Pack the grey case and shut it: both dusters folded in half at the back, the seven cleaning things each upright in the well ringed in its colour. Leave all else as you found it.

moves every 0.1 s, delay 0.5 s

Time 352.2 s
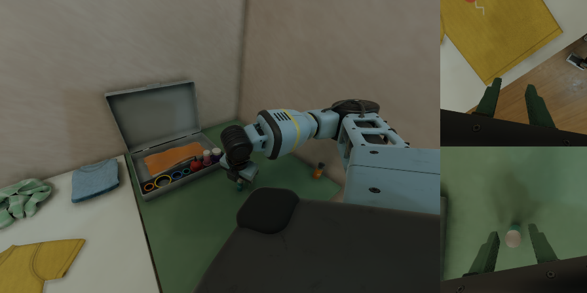C537 R521613343516597521580500440045e587549343 L397582211484598513594519472037e401539128 E447537

R500500500500500500463
hold
R500499500
R500493500
R500485500
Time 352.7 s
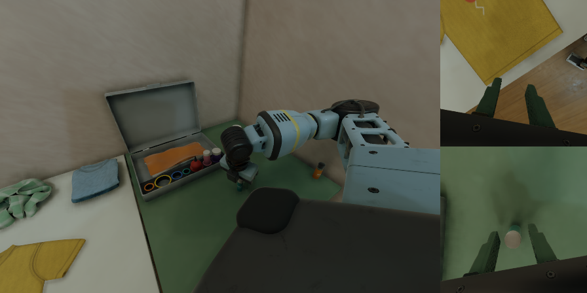C537 R521614343516597521580500440037e587549343 L397582211484598513594519472037e401539128 E447537

R498472500
R494464502
R478468507499500500500
R462479513e460502516
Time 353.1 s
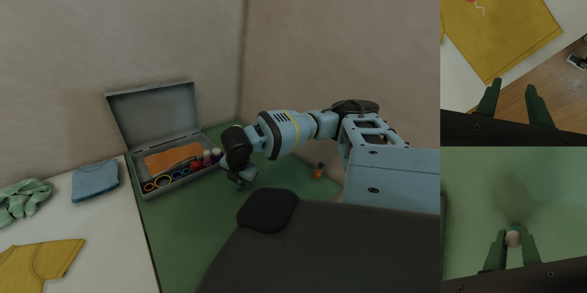C537 R521614343516597521580500440020e587549343 L397582211484598513594519472037e401539128 E447537

R452490516e451502517
R449496517
R448499517
R448500518
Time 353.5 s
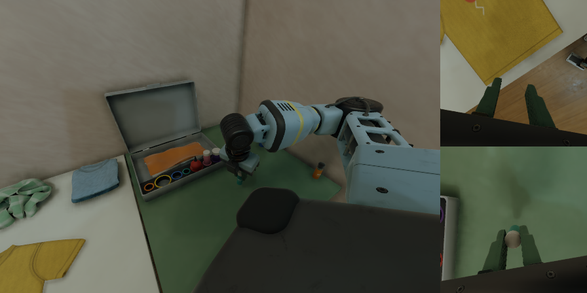C537 R519603344515597521580500440020e586548343 L397582211484598513594519472037e401539128 E447537

R449500518
R450501517e453499500
R457507514
R468513511
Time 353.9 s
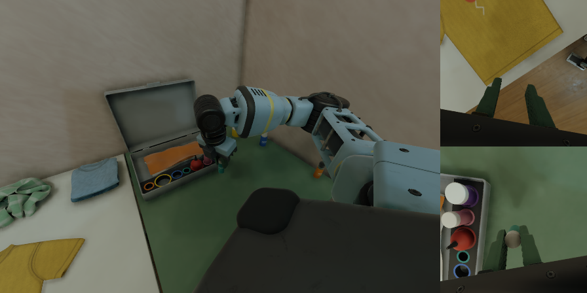C537 R501596350516597520580499440020e568548349 L397581211484598513594519472037e401538128 E447537

R483517506
R495516502
R500510501
hold
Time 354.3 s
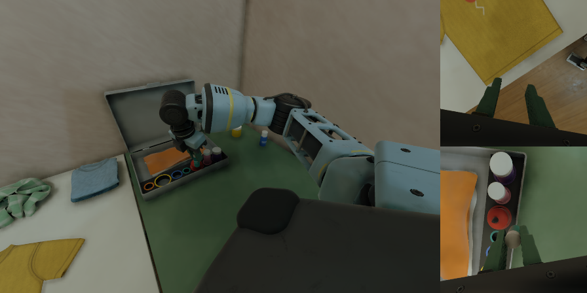C537 R478596358516597519580499440020e546549351 L397581211484598513594519472037e401538128 E447537

hold
hold
R500501500
R500504500
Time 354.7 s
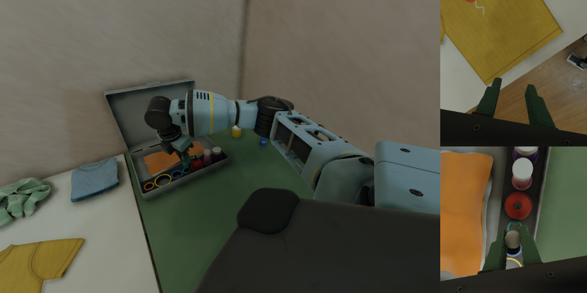C537 R470602361516597520580500440020e537551350 L397581211484598513594519472037e401538128 E447537

R500506500
R500506500
R499505500
R499505500
R500505500
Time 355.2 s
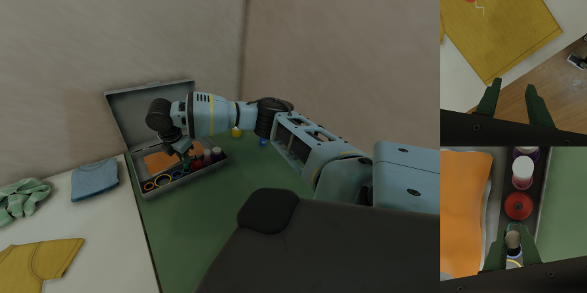C537 R470603361515597520580500440020e537551350 L397581211484598513594519472037e401538128 E447537

R500506500
R500506500
R500506500
R500505500
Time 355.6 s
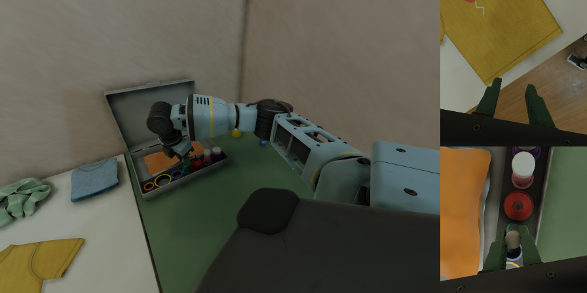C537 R469605361516597520580500440020e537552350 L397581211484598513594519472037e401538128 E447537

R500505500
R500505500
R500506500
R500506500
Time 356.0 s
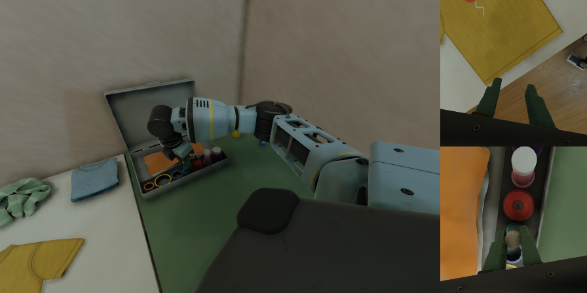C537 R469608361515597520580500440020e537554350 L397581211484598513594519472037e401538128 E447537

R500506500
R500505500
R500500500
hold
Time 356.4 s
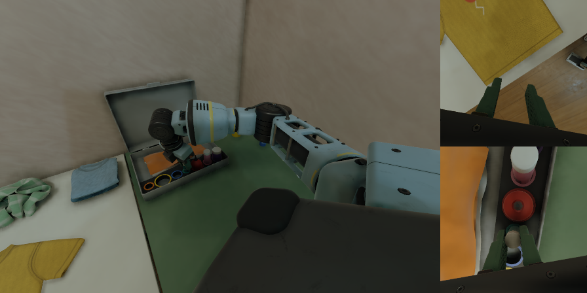C537 R469610361516597520580500440020e537555350 L397581211484598513594519472037e401538128 E447537

hold
hold
hold
hold
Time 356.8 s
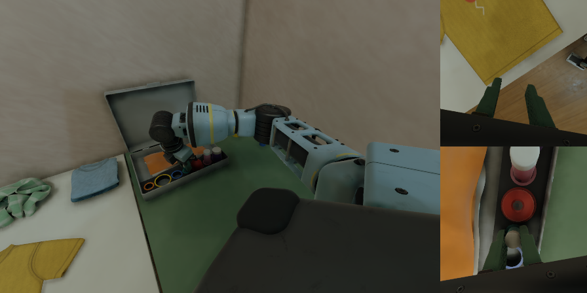C537 R469612361516597521580500440020e537555350 L397581211484598513594519472037e401538128 E447537

R500500500500500500510
hold
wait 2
R500499500
R500494500
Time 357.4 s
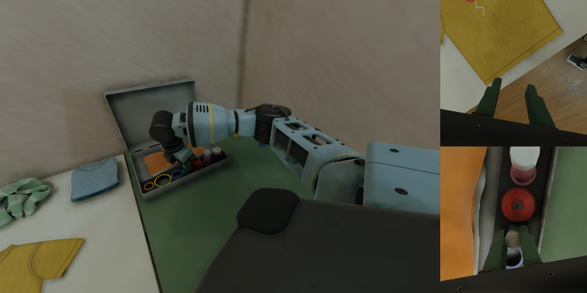C537 R469612361515597520580500440020e537555349 L397581211484598513594519472037e401538128 E447537

R500486500
R500475500
R502467501
R508464504500502500500
R516467510500504500504
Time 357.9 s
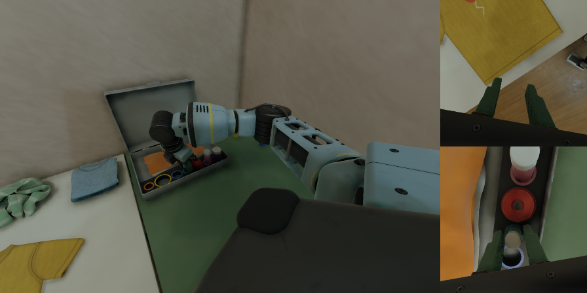C537 R469612361515597520580500440030e537555349 L397581211484598513594519472037e401538128 E447537

R529481518499507500500e524490503
R539494524499510500503e533493503
R545502527499511500500
R545503528500511500503
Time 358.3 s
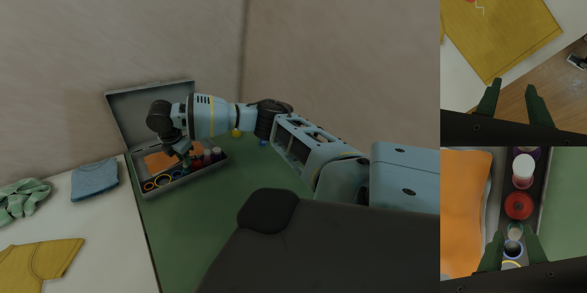C537 R470602361515597520580500440030e538552350 L397581211484598513594519472037e401538128 E447537

R545502528500511500500
R545503528500511500503
R544504527500510500500
R544504527500511500503
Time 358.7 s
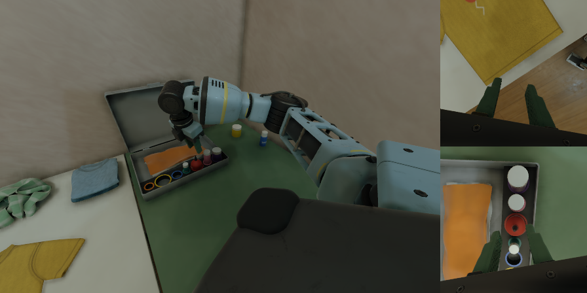C537 R481593368517597518573500432037e548548351 L397581211484598513594519472037e401538128 E447537

R545503527500511500500
R545503528500511500504e523496494
R544503527500511499500e520494494
R544503527500511499503
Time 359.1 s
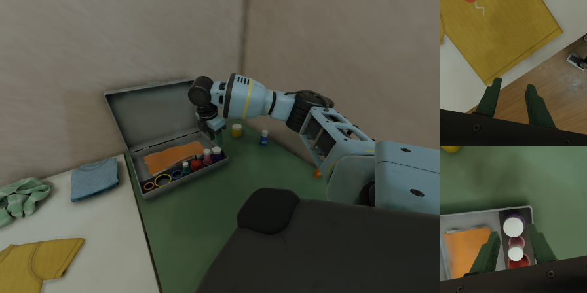C537 R501594380519597515561500421043e563548350 L397581211484598513594519472037e401538128 E447537

R544503527500510499500
R545503527501510499500
R542503526501510500500
R536502522500509500503
